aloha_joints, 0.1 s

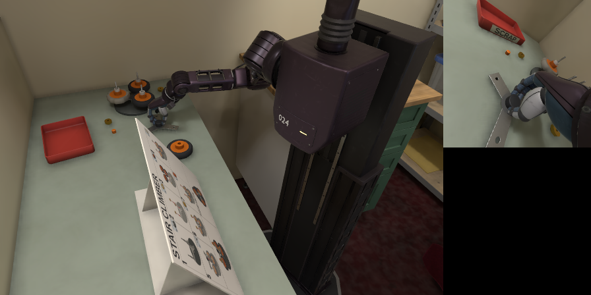R joints -45 33 48 111 30 -62 37, 207 -543 25, 0 1 -100, 57 -82 0, 20, tips 11 23 104, 20 56 105, 5 55 105, -8 36 47, -18 35 43. Torso joints 708. Base. Camera 629 372 746, -47 -60 -65, -80 61 2
[-0.784, 0.575, 0.840, 1.941, 0.529, -1.075, 0.653, 0.25, 0.011, 0.023, 0.104, 0.020, 0.056, 0.105, 0.005, 0.055, 0.105, -0.008, 0.036, 0.047, -0.018, 0.035, 0.043, 0.708, 0.000, 0.000, 0.000]

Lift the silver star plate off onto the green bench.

[-0.778, 0.569, 0.829, 1.932, 0.521, -1.064, 0.651, 0.07, 0.014, 0.044, 0.097, 0.018, 0.043, 0.101, 0.004, 0.046, 0.102, -0.009, 0.035, 0.047, -0.018, 0.034, 0.043, 0.708, 0.000, 0.000, 0.000]
